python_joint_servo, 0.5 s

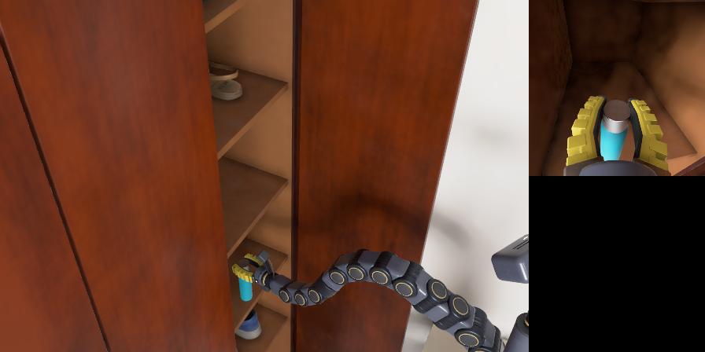R joints -7 20 4 23 16 -19 169, 657 -21 177, 96 -22 -15, -22 -98 0, 27. Camera 36 878 1442, 39 -65 -66, -87 -50 -2
arm.servo_j([-0.131, 0.358, 0.071, 0.405, 0.277, -0.335, 2.954])
arm.gripper.move(0.027)

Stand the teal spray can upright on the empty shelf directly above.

arm.servo_j([-0.282, 0.214, 0.305, 0.489, 0.277, -0.367, 2.558])
arm.gripper.move(0.000)
